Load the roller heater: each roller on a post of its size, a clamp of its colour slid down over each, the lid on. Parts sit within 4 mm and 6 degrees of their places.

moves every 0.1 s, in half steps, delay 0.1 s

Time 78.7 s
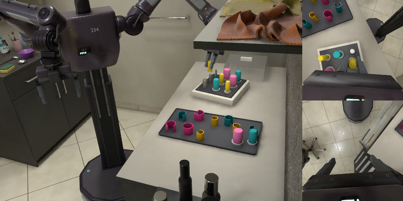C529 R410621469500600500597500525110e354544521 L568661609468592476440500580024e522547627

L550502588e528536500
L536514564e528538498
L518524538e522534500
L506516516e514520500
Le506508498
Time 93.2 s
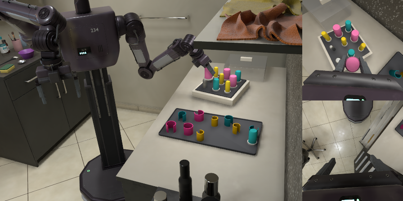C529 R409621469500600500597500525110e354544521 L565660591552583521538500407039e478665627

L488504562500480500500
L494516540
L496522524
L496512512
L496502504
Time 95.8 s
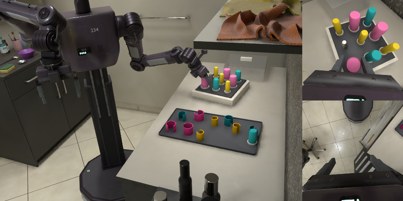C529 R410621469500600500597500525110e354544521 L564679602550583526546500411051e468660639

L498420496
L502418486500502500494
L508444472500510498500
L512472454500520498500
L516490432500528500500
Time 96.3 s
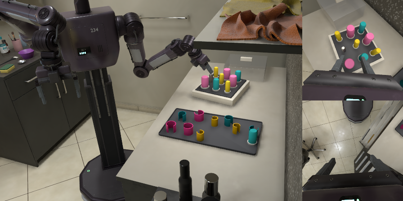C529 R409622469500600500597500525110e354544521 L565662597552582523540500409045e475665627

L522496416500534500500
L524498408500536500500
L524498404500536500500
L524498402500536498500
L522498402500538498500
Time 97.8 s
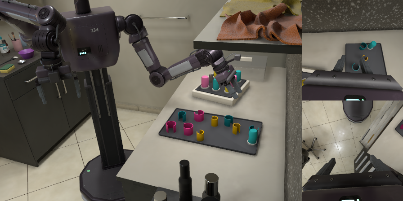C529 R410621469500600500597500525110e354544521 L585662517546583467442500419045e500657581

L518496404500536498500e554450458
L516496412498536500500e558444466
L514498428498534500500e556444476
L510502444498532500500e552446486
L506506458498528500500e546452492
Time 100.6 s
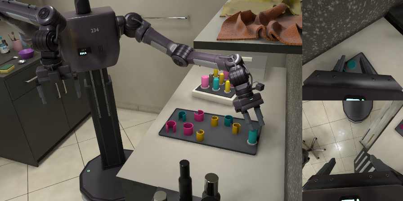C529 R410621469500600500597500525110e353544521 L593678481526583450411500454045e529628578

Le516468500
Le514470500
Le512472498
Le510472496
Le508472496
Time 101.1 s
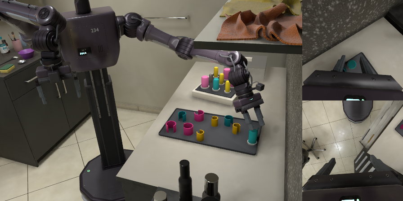C529 R410621469500600500597500525110e353544521 L593678481526583450411500454045e533620580

Le508472496
Le506474494
Le506472492
Le504474494
Le504474490
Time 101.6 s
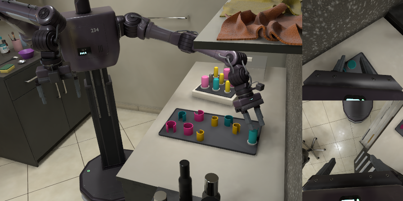C529 R410621469500600500597500525110e353544521 L593677481526583450411500454045e536613580

L496498502500502500500e502474490
Le500478490
Le500480490
Le500478488
Le498480490
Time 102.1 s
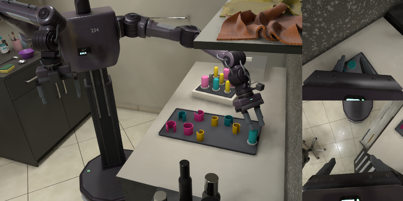C529 R410621469500600500597500525110e353544521 L593677481526583450411500454045e538606580

Le498478488
Le498476486
hold
L496498504
hold
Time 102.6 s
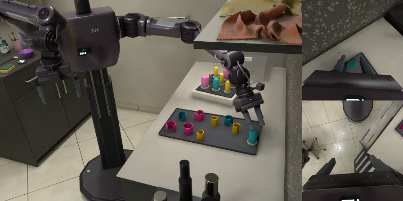C529 R409621469500600500597500525110e353544521 L593677481526583450411500454045e538601580

hold
hold
L496512502
L496528502
L496542502
L496550502
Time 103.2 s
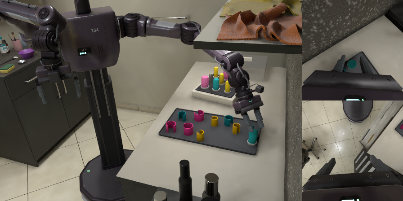C529 R409621469500600500597500525110e354544521 L593682481526583450411500454045e537604578

L496544502
L496532504
L498516504
L496502502
hold
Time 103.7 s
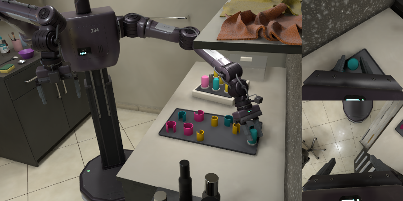C529 R410621469500600500597500525110e353544521 L593692481526583450411500454045e536608576

L496498504498500500482
hold
hold
hold
hold
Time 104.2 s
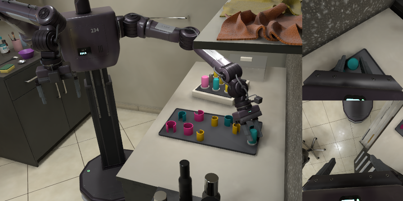C529 R410621469500600500597500525110e353544521 L593692481526582449411500454031e536608577

hold
hold
L496496502500500498495
hold
L498496504500500500500
hold
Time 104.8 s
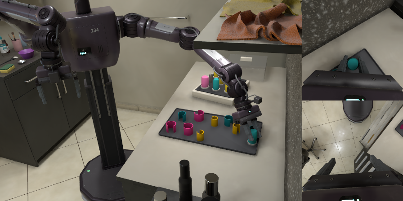C529 R410621469500600500597500525110e353544521 L593692481526582449411500454031e536608577

L496496502
L496492502
L496474502
L496450502
L496422504
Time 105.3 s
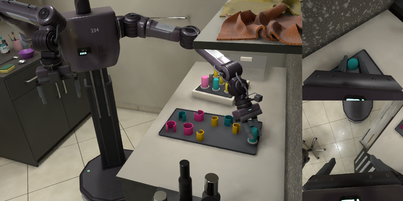C529 R410621469500600500597500525110e353544521 L593687481526582449411500455031e537606578

L496400506
L494394516
L492404530
L488432552500508500500
L484462574500518502500
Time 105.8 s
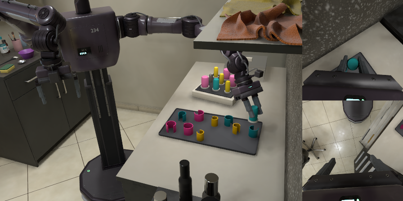C529 R409621469500600500597500525110e353544521 L591662488525582449410500457031e541596591

L482484594500522502500
L478494604500522500500
L476500606500522500500
L476500606500522500500
L476498608500522500500
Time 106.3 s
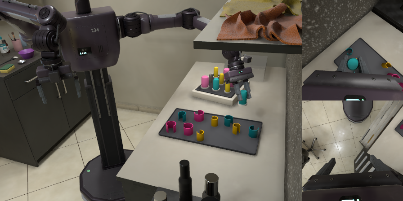C529 R410621469500600500597500525110e354544521 L587660515514582445403500476031e541594620

Re508502496 L476500608502522502500e476496582
L478500608502520502500
L478500606500520500500
L478500608500522500500
L478498608500522500500e464494564
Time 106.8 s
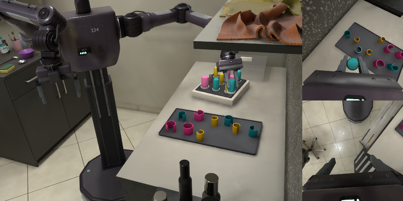C529 R410621469500600500597500525110e354544521 L581660545503582444400500495031e532592643

L478498608500522500500e462494556
L478498608500520502500e462486546
L478498608500520502500e464484544
L478498606500522500500
L478500608500522500500
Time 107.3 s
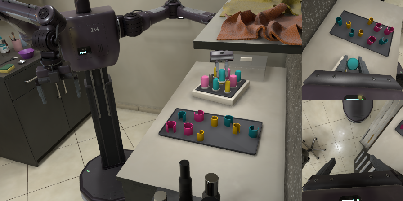C529 R410621469500600500597500525110e354543520 L575660575491582444401500516031e520588658

L478500610502520500500
L478498608500520500500e474468516
L478498604500520500500e478470512
L482500592500520500500
L484502572500518500500
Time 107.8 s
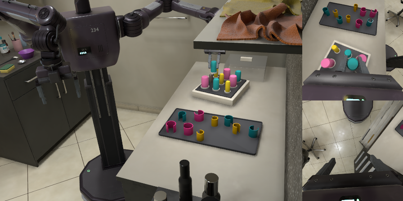C529 R409621469500600500597500525110e354544521 L570660603481582446406500534031e513578663

L488514548502510500500e504466486
L492524528e506480488
L494516514e504494494
hold
L498498502
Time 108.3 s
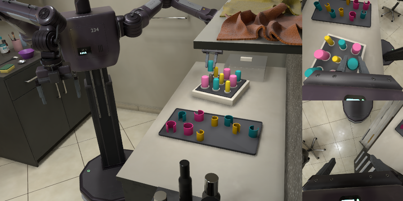C529 R410621469500600500597500525110e354544521 L569664611478583448408500539031e513574661

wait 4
L500498502
hold
hold
hold
L496516500e510502492
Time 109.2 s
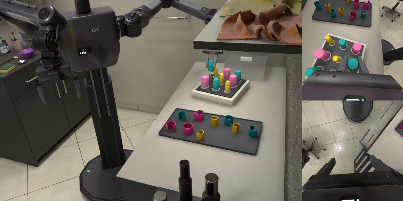C529 R410621469500600500597500525110e354544521 L569664611478583448408500538031e513574661

L498534498e516500486
L498546500e520502482
L498552502e520506484
L498552502e520512486
L498544502e518518488
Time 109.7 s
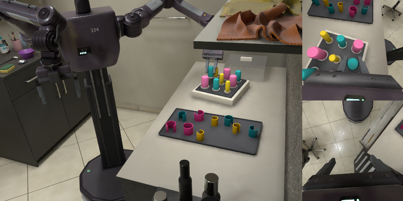C529 R410621469500600500597500525110e354544521 L569676610478583448408500539031e517575657

L498524502
L498506502
hold
hold
L498498500500502500512
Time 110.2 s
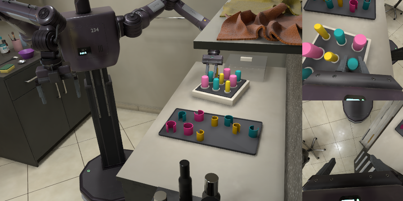C529 R409621469500600500597500525110e354544521 L569681610478583448408500538031e518576657

hold
hold
hold
hold
hold
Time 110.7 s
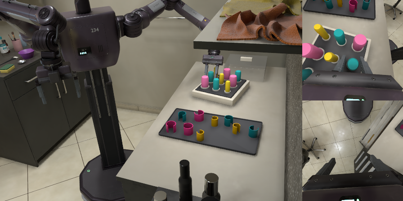C529 R410621469500600500597500525110e354544521 L569681610478583448408500539043e519576657

L496494502
L496476502
L498452502
L498426494
L498412482498498500503
L502434448498492500500
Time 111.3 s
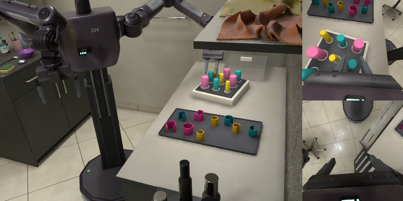C529 R410621469500600500597500525110e354544521 L569668609478583448408500539043e514568658

L506468416500488500500e506516502
L508488396500486500500e520534498
L510496392500484500500e528536490
L510498392498484500500e532534482
L508498394498486500500e536534476
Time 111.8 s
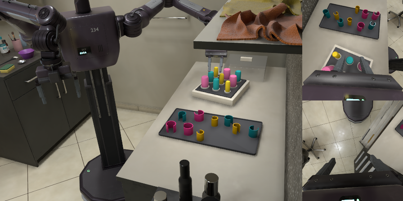C529 R410621469500600500597500525110e354544521 L572662584485583446404500527046e519575656

L506496394500486500500
L506496394500486500500
L508498394500486498500
L510498394498484498500
L508498394498484500500
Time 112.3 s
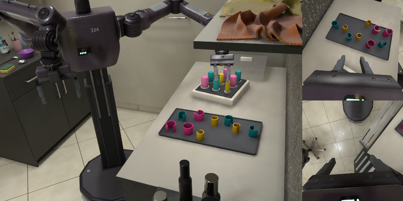C529 R410621469500600500597500525110e354544521 L574662554492583444401500514046e530583645

L508496394500486500500e544538434
L508496394500486498500
L508496394500484498500
L506500396500484500500
L508500396500486500500
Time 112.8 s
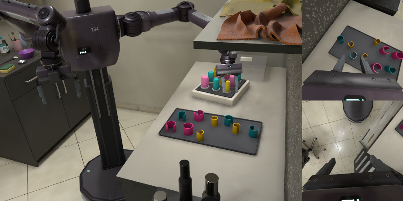C529 R410621469500600500597500525110e353543520 L577662524500583444400499499046e540591625

L508516402500484498500
L506534412498484498500
L502562440
L500584468
L500578490
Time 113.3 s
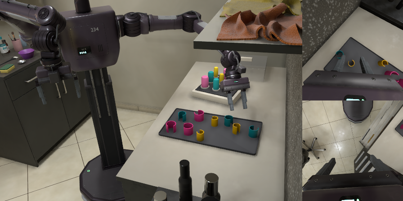C529 R409621468500600500597500525110e353543521 L580673500506582444401499488046e542599605

L500556502
L498528506
hold
hold
hold
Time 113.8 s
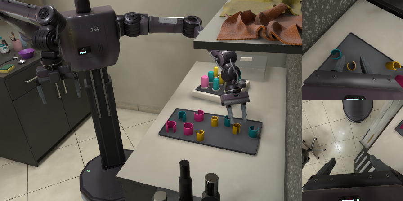C529 R410621469500600500597500525110e353543521 L580683499507582443401500488046e542602603

L498518506
L500540510
L498548510
L498542506
L496524502
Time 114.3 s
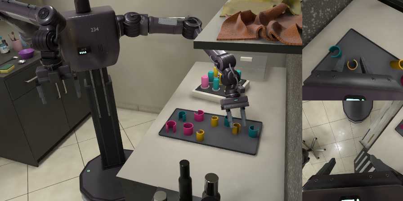C529 R410621469500600500597500525110e353543521 L580692501507582444401500488046e542605601

hold
hold
L498498502500500500483
L498498502
hold
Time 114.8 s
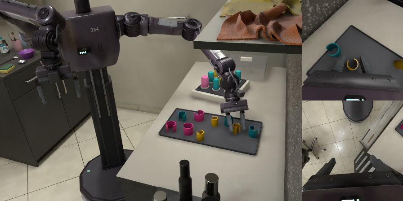C529 R409621469500600500597500525110e353543521 L580694501507582443401500488046e542605601

hold
hold
hold
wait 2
L498496502500500500497
L498494502
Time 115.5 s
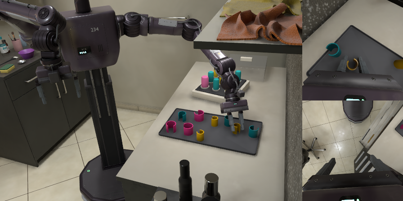C529 R410621469500600500597500525110e353543521 L580694501507582444401500488032e542605601

L498476502
L496454502
L498426502500498498500
L496406504
L498400516
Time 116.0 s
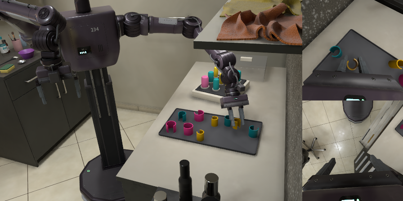C529 R410621469500600500597500525110e353543521 L580682501508582444401500487032e542600606

L500406532
L504424558
L506448582
L508472596e486476572
L508490602e482480572
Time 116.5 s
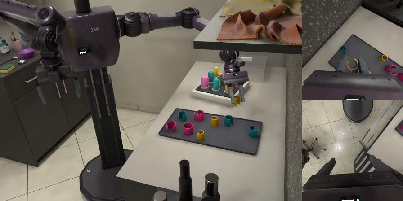C529 R410621469500600500597500525110e353544521 L581662516508582444401501487032e540592623

L508498604
L508498604
L506500604
L506498602
L508498604e466482552
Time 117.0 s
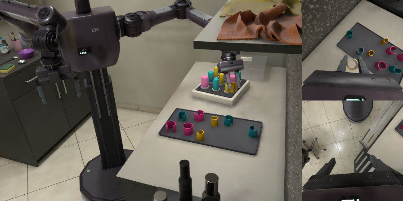C529 R410621469500600500597500525110e354544521 L584662545508582444401500487032e531584643

L508498604
L508498602
L506500596
L504504574
L502508548e490498510
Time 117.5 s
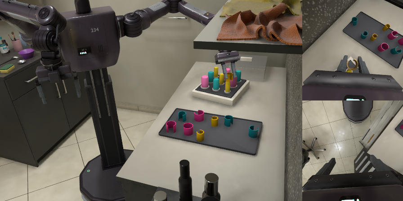C529 R410621469500600500597500525110e354544521 L587662572508582444401501487032e522579654

L502506522e498506504
hold
hold
hold
hold
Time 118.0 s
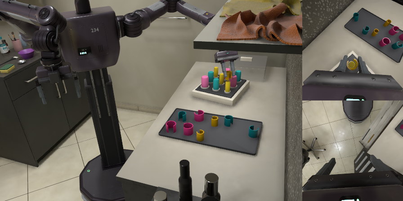C529 R410621469500600500597500525110e354544521 L588663576507582444401500487032e521579655

hold
hold
L496496502
hold
L498498502
hold
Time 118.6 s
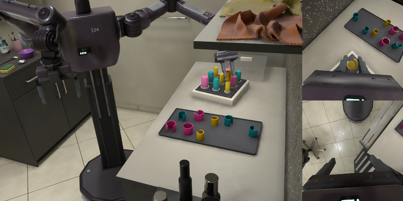C529 R410621469500600500597500525110e354544521 L587663576508582444401500487032e521579655

hold
L498516502
L498534502
L500550502
L498560502
L498560502500500500500
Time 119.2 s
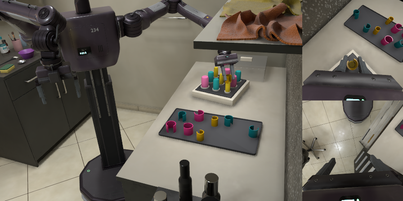C529 R409621469500600500597500525110e354544521 L588672576507582444401500487032e524582653

L498552500
L498528502
L496506502
hold
hold
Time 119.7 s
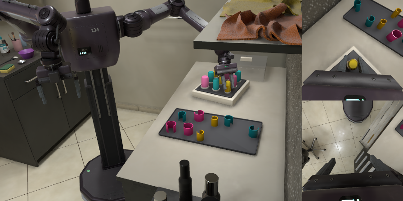C529 R410621469500600500597500525110e354544521 L588682576507582444401500487032e526584651

L498498502500500500512
hold
hold
hold
L498494502
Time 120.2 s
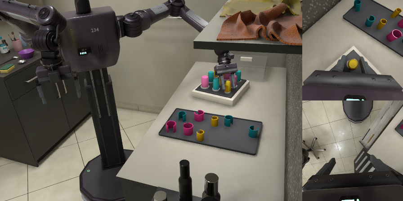C529 R410621469500600500597500525110e354544521 L588682576507582444401500487044e526584651

L498474502e496498504
L496450500e490492510
L496424498e486482512
L498410494500500500509e488478508
L502432482500492500500e494492506
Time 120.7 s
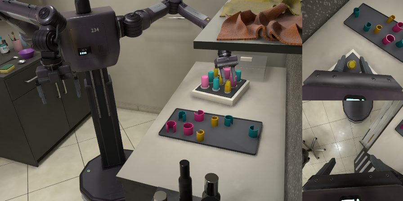C529 R409621469500600500597500525110e354544521 L588666575507582444401500487044e522580654

L504462470500484500500e504502496
L506484456500476500500e510510492
L510494446498468498500
L510496438498464498500
L510496436498462498500
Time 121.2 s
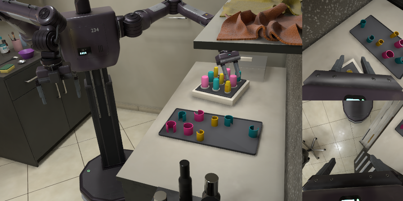C529 R410621469500600500597500525110e354544521 L590662562522582447407500463053e525583652

L510496436498462498500
L508496436498464498500
L510498436500464498500
L510498436500462498500
L510498436498462498500
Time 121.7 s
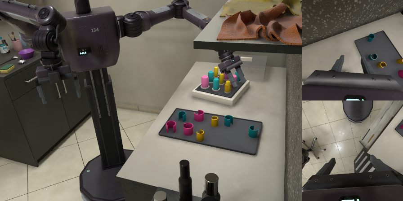C529 R410621469500600500597500525110e354544521 L594662544540581458426501432053e534588639

L508496436498462498500
L508496438500462498500
L508496438500464498500
L508498438498464498500
L508498438498462498500
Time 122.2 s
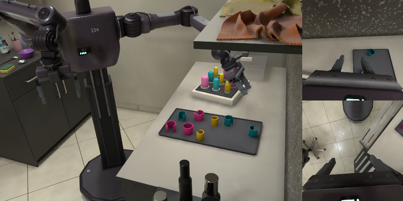C529 R410621469500600500597500525110e354544521 L597662526554580474455501411053e542595617

L508496438500462498500e510522386
L506496438500464498500e500514382
L504496442498464496500
L504498450498464496500
L502502462498464498500
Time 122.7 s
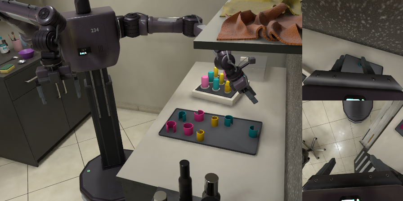C529 R410621469500600500597500525110e353544521 L599662509561579494489501401053e540599587

L502506470500464498500
L502512470500474498500
L500526468500484498500
L500556472
L500580476
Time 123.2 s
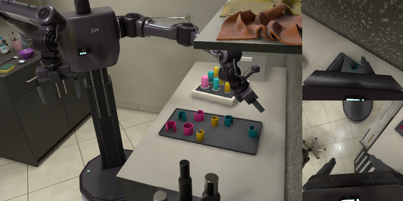C529 R409621469500600500597500525110e353544521 L600670500562578507510501401053e531602565

L500574488
L498556498
L496528504
L496506506
L496496504498500500500
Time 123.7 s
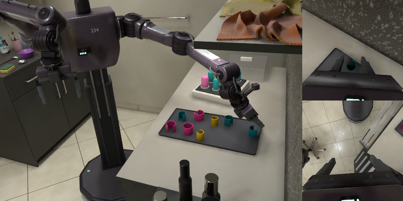C529 R410621469500600500597500525110e353544521 L601683498562578507510501401053e527608560

hold
L496500504
L496518504
L494536504
L494544506
